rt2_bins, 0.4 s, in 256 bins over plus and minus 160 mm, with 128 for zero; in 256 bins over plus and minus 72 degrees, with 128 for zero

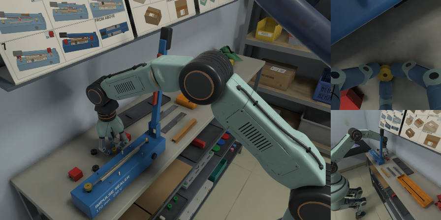R 584 58 855, 0 -5 -100, 87 49 -2, 16, tips 0 -17 145, 13 8 145, -13 7 144. Base. Camera 51 498 1489, 47 -68 -57, -82 -58 1

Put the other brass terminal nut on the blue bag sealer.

0 128 128 143 128 128 128 254 128 128 128 128 128 128 128 128 128 128 128 128
